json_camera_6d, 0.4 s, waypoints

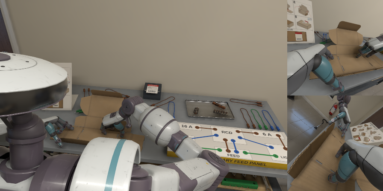R -167 208 1229, 1 73 68, -98 -12 14, 49, tips 21 10 153, 21 105 155, 8 55 93. L -411 211 1192, 66 69 30, -16 52 -84, 75, tips 21 7 154, 21 -123 155, 8 -54 93. Base. Camera 1711, 3 -85 -53
{"right": {"position": [-0.167, 0.208, 1.229], "rotation": [-0.183, 0.674, -0.715, -0.983, -0.120, 0.138], "gripper": 0.049, "thumb": [0.021, 0.010, 0.153], "index": [0.021, 0.105, 0.155], "middle": [0.008, 0.055, 0.093]}, "left": {"position": [-0.411, 0.211, 1.192], "rotation": [0.736, -0.501, -0.455, -0.162, 0.523, -0.837], "gripper": 0.075, "thumb": [0.021, 0.007, 0.154], "index": [0.021, -0.123, 0.155], "middle": [0.008, -0.054, 0.093]}, "base": [0.000, 0.000, 0.000]}

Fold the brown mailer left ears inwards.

{"right": {"position": [-0.166, 0.224, 1.239], "rotation": [-0.175, 0.668, -0.724, -0.985, -0.115, 0.132], "gripper": 0.051, "thumb": [0.022, 0.009, 0.153], "index": [0.023, 0.108, 0.155], "middle": [0.009, 0.054, 0.093]}, "left": {"position": [-0.396, 0.186, 1.223], "rotation": [0.733, -0.506, -0.455, -0.162, 0.520, -0.839], "gripper": 0.075, "thumb": [0.021, 0.007, 0.153], "index": [0.021, -0.123, 0.155], "middle": [0.008, -0.054, 0.093]}, "base": [0.000, 0.000, 0.000]}
